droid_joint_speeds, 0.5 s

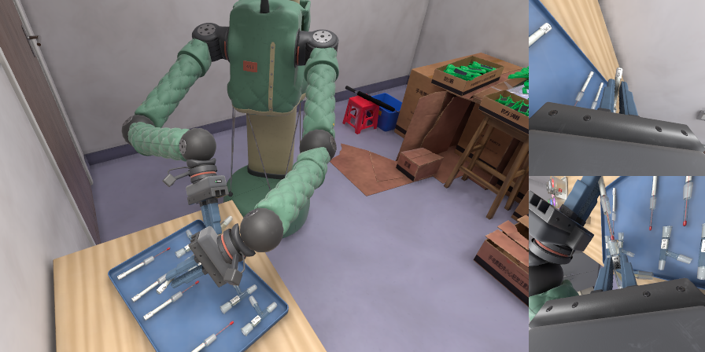R joints 71 16 -55 81 -136 70 85, 1031 64 143, 67 34 -66, -28 -71 -64, 14. L joints 73 6 -27 39 -101 65 9, 1172 24 143, 40 -80 -44, -21 -55 81, 10. Torso joints 522. Camera 1546 286 762, -76 -15 -64, -19 98 0

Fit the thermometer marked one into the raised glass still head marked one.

[0.00, 0.00, 0.00, 0.00, 0.00, 0.00, 0.00, 1.00, -0.16, 0.13, -0.03, 0.39, -0.02, 0.03, 0.21, 1.00, 0.000]
